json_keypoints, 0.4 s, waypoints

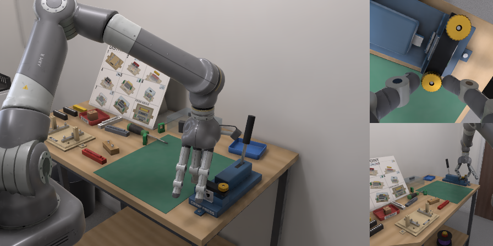R 480 -158 83, 0 0 -100, -92 -39 0, 29, tips 0 -27 175, 30 111 168, 0 25 177, -30 113 167. Camera -176 -710 637, 66 62 -42, 68 -73 0
{"arm": {"points": [480.2, -158.3, 203.2, 502.2, -148.4, 83.1, 457.3, -167.6, 83.2], "thumb": [0.0, -27.5, 174.9], "index": [30.3, 111.5, 167.8], "middle": [0.0, 24.6, 176.8], "ring": [-30.3, 112.5, 167.2]}}

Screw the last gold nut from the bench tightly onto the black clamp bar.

{"arm": {"points": [479.7, -157.6, 203.6, 496.4, -147.4, 83.6, 461.9, -167.7, 83.7], "thumb": [0.0, -21.4, 175.6], "index": [30.3, 124.4, 157.0], "middle": [0.0, 22.4, 177.7], "ring": [-30.3, 124.6, 157.2]}}
